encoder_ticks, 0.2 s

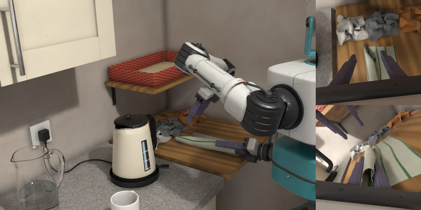R joints 2 21 -50 108 -58 -30 -60, 497 2 32, 91 40 -10, 22 -67 -71, 25. L joints 107 4 -117 77 -100 72 99, 617 49 130, 50 22 -84, 40 -92 0, 70. Torso joints 403. Base. Camera -550 855 672, 83 -45 -33, -49 -87 -4
2076,2285,1476,3271,1383,1709,1368,25,3270,2088,713,2920,906,2869,3179,70,403,0,0,2048

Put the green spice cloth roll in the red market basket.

2064,2278,1497,3281,1424,1717,1414,23,3270,2088,713,2920,906,2870,3180,70,403,0,0,2048
